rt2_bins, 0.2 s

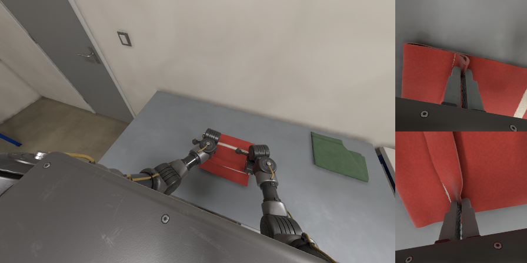R 495 -138 830, -3 0 -100, 100 -4 -3, 5. L 504 105 831, -2 7 -100, 100 -4 -2, 4. Base. Head 20 54. Camera 118 25 1626, 55 20 -81, 34 -94 0

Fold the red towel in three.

0 128 128 124 129 125 128 255 128 128 124 128 126 128 255 128 128 128 128 128
